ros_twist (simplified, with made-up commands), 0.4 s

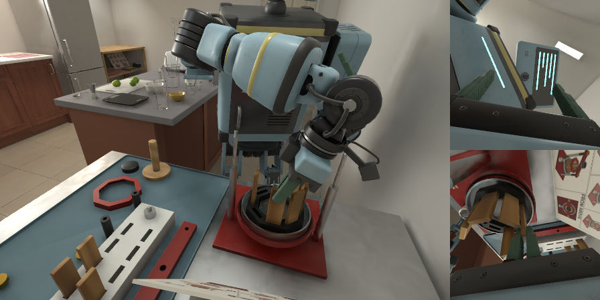R 530 -74 1050, -12 -32 -94, 94 -35 0, 7. L 193 113 1234, -18 -58 79, 57 59 56, 110. Base. Camera 850 -213 1337, -86 7 -50, 7 100 3

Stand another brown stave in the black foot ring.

right_twist: {linear: {x: 0.000, y: 0.000, z: -0.019}, angular: {x: 0.00, y: 0.00, z: 0.00}}
right_gripper: {position: 0.000}
left_twist: {linear: {x: 0.000, y: 0.000, z: 0.000}, angular: {x: 0.00, y: 0.00, z: 0.00}}
left_gripper: {position: 0.110}
cmd_vel: {linear: {x: 0.000, y: 0.000}, angular: {z: 0.000}}
